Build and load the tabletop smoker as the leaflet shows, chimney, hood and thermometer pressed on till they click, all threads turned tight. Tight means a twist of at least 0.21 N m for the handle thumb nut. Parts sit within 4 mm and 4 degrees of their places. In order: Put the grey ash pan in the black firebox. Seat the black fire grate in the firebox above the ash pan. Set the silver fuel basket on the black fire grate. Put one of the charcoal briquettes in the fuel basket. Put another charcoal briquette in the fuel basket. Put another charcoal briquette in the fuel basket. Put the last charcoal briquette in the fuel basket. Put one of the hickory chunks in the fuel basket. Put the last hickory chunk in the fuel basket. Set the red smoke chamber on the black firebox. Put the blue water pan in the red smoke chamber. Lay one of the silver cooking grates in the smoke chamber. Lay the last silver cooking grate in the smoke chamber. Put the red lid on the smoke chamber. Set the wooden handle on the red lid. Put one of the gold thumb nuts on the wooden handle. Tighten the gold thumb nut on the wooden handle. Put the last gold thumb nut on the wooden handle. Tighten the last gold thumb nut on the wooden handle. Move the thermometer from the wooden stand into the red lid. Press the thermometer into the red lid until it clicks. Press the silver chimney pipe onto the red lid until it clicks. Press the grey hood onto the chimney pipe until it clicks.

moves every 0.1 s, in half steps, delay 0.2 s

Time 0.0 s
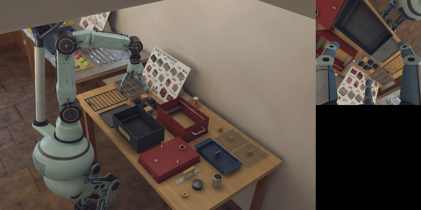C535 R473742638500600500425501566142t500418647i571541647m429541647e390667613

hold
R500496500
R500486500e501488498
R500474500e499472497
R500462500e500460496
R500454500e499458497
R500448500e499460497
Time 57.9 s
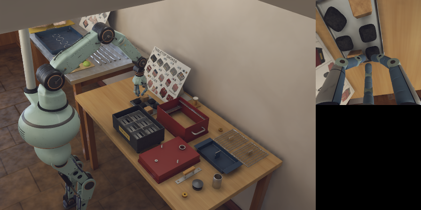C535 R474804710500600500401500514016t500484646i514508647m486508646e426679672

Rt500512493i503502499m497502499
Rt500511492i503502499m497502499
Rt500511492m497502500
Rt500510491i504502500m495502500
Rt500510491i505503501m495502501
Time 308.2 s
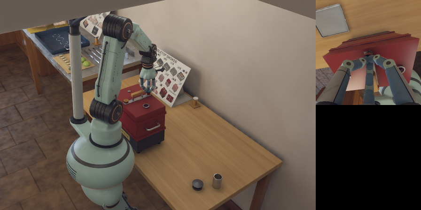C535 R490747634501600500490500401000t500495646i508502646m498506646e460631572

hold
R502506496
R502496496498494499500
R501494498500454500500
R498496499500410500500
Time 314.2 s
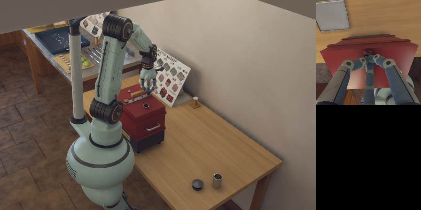C535 R490747633501600500493501400000t500495646i508501646m498506646e460631572

hold
hold
R499506497
R499496497498494499500
R501496498500454500500
R500496500499412502500
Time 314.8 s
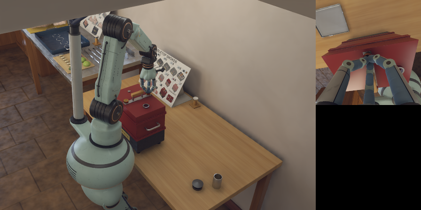C535 R490747633501600500491500400000t500495647i509502646m498506646e459631572

R500500500499390502500
R499500502500388500500
R500500500500386500500
R500500500500386500500
R500500500499384502500
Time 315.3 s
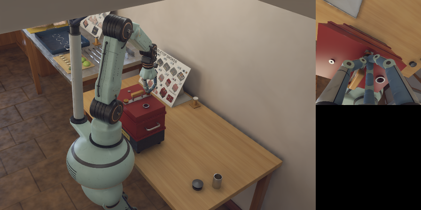C535 R490747633501600500577499436000t500495647i508502646m498506646e459631571

R500500500497386501500t500506497i491498496m505492496
R500502500500384500500t500504498i494500498m502494498
R498502499500386500500t500504498
R498500499500386500500i494500497
R500500500499386502500t500504498i494500497
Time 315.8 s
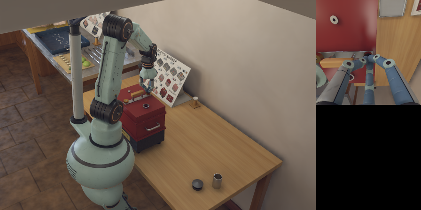C535 R490747633501600500596499528000t500494647i509502647m497506647e459631571

R500500500497384501500
R500500500498384499500m503495497
R499500502500384500500
R500502500499384502500
R500502500499386502500
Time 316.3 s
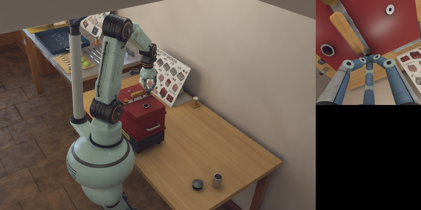C535 R490746633501600500521500598000t500494647i509503647m496506647e459631571

R500500500499386502500
R500500500500386500500t500503498
R500500500500386500500
R498500499498386499500i495499498
R497502496498384499500i496499498
